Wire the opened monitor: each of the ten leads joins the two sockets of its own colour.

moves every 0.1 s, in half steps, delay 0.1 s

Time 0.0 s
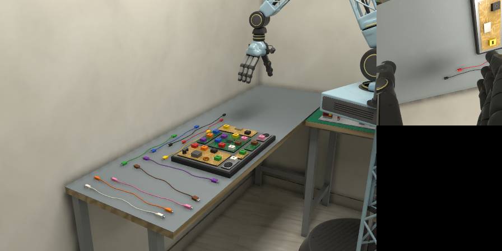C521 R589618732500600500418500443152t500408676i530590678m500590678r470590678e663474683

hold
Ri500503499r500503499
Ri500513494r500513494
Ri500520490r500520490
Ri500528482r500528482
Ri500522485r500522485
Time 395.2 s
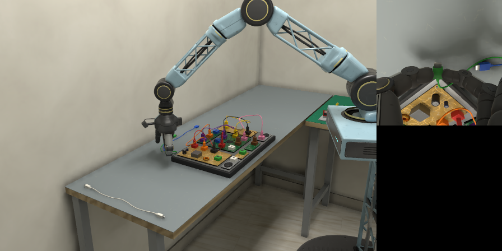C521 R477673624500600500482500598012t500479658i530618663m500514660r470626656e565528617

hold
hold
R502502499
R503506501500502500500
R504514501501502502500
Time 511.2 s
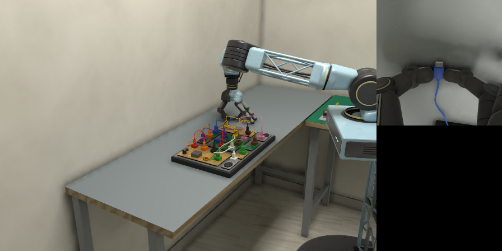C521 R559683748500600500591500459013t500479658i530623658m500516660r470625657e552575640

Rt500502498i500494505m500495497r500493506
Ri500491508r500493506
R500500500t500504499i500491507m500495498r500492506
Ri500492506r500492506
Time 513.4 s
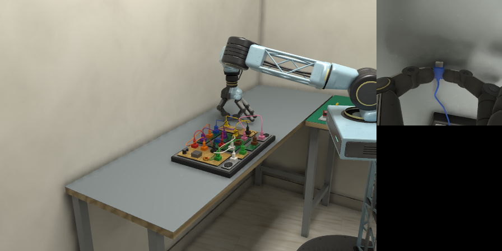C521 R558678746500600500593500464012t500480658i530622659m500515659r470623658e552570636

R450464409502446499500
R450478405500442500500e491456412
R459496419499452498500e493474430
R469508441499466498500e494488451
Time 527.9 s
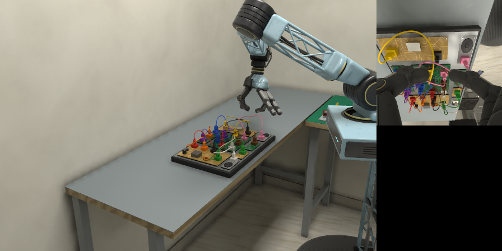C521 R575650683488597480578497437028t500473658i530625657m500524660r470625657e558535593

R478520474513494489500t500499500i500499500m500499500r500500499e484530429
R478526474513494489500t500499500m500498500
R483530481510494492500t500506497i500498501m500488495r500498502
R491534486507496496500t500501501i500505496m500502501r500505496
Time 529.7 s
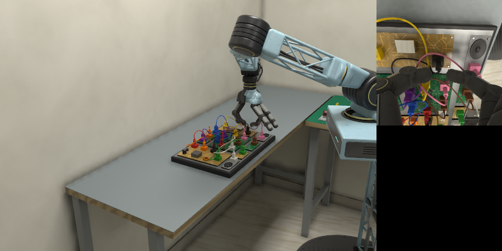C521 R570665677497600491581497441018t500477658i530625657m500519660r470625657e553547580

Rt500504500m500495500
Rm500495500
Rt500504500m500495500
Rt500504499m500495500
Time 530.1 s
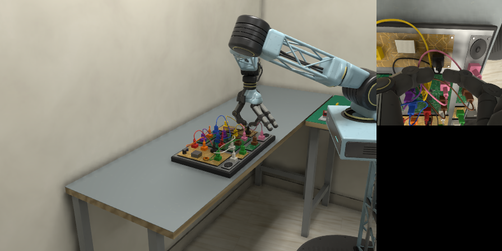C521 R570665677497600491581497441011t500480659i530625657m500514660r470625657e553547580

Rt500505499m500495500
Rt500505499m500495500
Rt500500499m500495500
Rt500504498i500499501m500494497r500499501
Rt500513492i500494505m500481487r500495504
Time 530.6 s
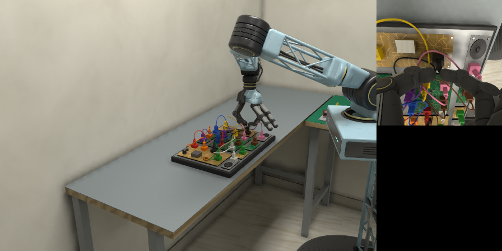C521 R570664677498600491581497441005t500481659i530625657m500510661r470625657e553547580

R498502501t500522486i500493506m500470476r500493506
Rt500523484i500492506m500466471r500493506
Rt500521486i500492506m500467472r500492506
Ri500492506r500492506
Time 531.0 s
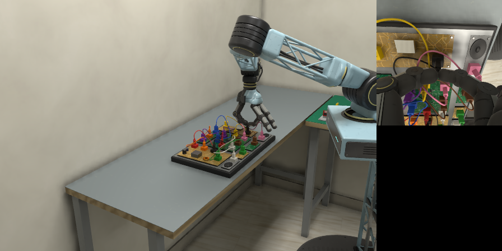C521 R570665677498600491581497441000t500487656i530617663m500507659r470618662e553547580

R500506500t500520487i500492505m500467473r500492506
R500514500i500492505r500492505
R498520501i500492505r500492505
R497528499i500492505r500493504
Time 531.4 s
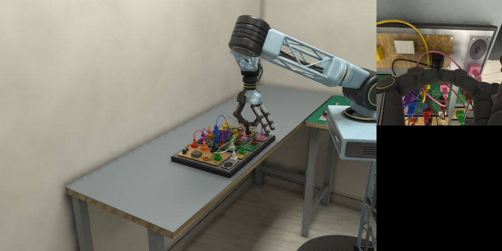C521 R571665677497600491581497441000t500488655i530608669m500507659r470608670e553547580

R497532499i500492505r500492504
R497536499t500518489i500492504m500466475
R497536499t500518490r500494503
Ri500496502r500494503
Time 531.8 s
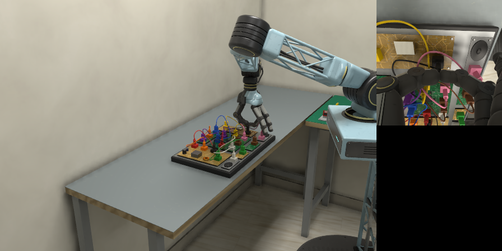C521 R571666677497600492581498441000t500489653i530598675m500509657r470600674e553547580

Ri500497501m500466477
hold
R497532499t500517492
R497524499t500511496i500507497m500475486r500505497e491520503
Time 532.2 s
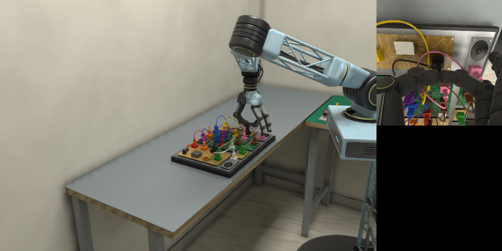C521 R571666677497600492581498441000t500489653i530594676m500509656r470596676e553547580

R497514499t500496503i500520489m500497498r500517491
R497512499t500484505m500515503r500517490
R497512499t500481506i500519487m500520503r500519488
R499508498t500479508i500515489m500521504r500512491
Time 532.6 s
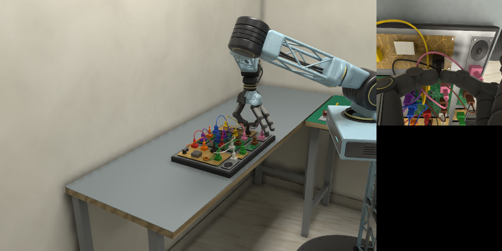C521 R570666677497600491581497441006t500485653i530612667m500514658r470611668e552548580

R501498502t500486504i500511491m500511502r500512490
R503484503t500496501r500508493
R504474507t500498501i500499500m500489496r500502498
R508460510502500499500t500510497i500493506m500474487r500494505
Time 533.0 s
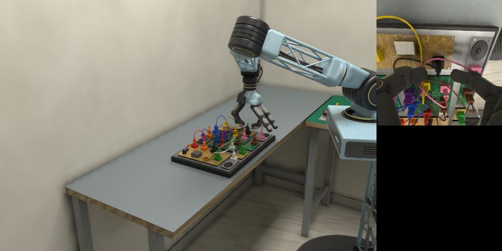C521 R570665677497600491581497441037t500468659i530624657m500529660r470624657e552547580

R511448513504500499500t500502499i500501499m500500501r500500499e511480490
R513442514504500499500m500508504r500502498e511482488
R511444513503500497500e511480490
R508458512503500497500
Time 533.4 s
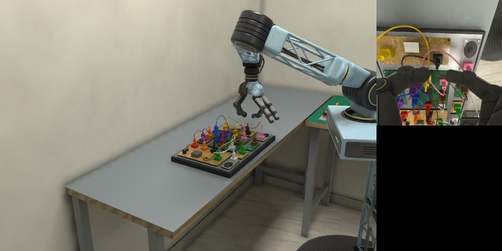C521 R573654680498600493581498441028t500472658i530623658m500523659r470623658e555543579

R507472508
R503488503502500499500m500501500
R501496502
hold
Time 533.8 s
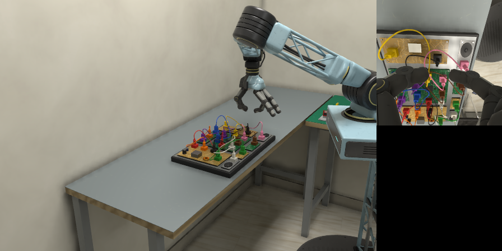C521 R574649681499600495581498441032t500471658i530624657m500526660r470625657e557540578

hold
R500488500t500499500m500501500
R500472500t500496500m500505500
R499448496t500493501m500508501e515478482
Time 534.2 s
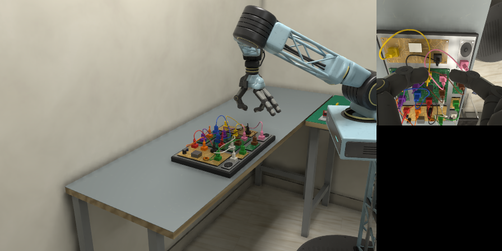C521 R574647681499600495581498441033t500470658i530624657m500527660r470625657e557539577

R496428489500498500500t500490506m500511506e521472469
R487412475502496499500t500490509m500510509e532464451
R481404462502494499500e539462436
R472404450504490499500e543468422
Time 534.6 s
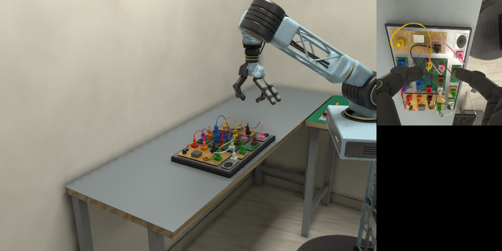C521 R571628677499600496582499443058t500459665i530624657m500540668r470625657e564531567

R467408442504488499500e543474417
R469420441504490499500e543478422
R474432448502490499500e537484436
R481452464t500500499
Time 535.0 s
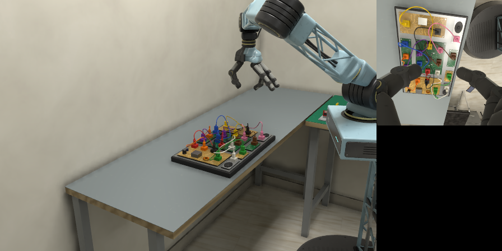C521 R566613666500600500586500449060t500457668i530625657m500541669r470625657e571527554

R486470477500496500500
R492486490
hold
hold
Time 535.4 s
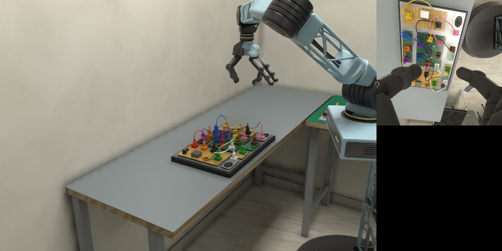C521 R563607662500600500587500451060t500457667i530625657m500541669r470625657e576526547

R501502502
hold
hold
hold
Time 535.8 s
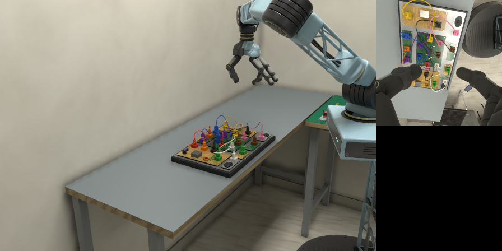C521 R563607662500600500587500451060t500457667i530625657m500541669r470625657e576525548

hold
hold
hold
hold
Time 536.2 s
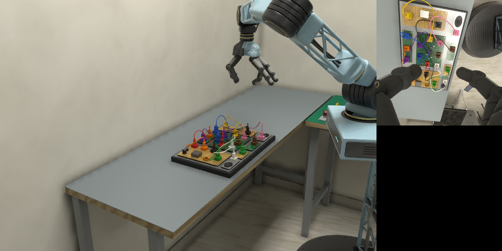C521 R563607662500600500587500451060t500457667i530625657m500541669r470625657e576525548

done
